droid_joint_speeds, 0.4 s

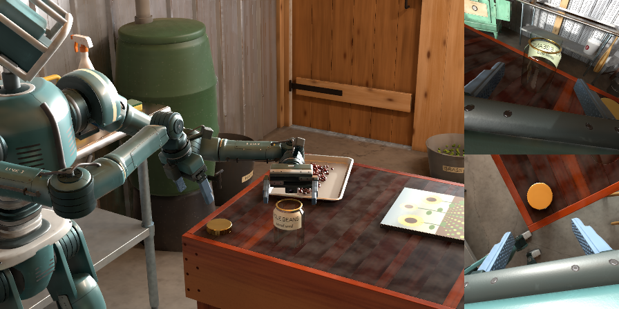R joints 84 -10 -81 83 -102 80 15, 378 211 134, 7 34 -94, 97 -23 -1, 91. L joints 32 45 -6 54 -61 86 -88, 547 384 82, 43 -88 -20, -90 -44 0, 110. Torso joints 473. Camera 1330 -1073 903, -50 77 -39, 84 54 -3

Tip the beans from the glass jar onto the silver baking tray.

[0.00, 0.00, 0.00, 0.00, 0.00, 0.00, 0.00, 0.18, 0.00, 0.13, 0.06, 0.00, 0.07, 0.11, 0.05, 0.00, 0.000]
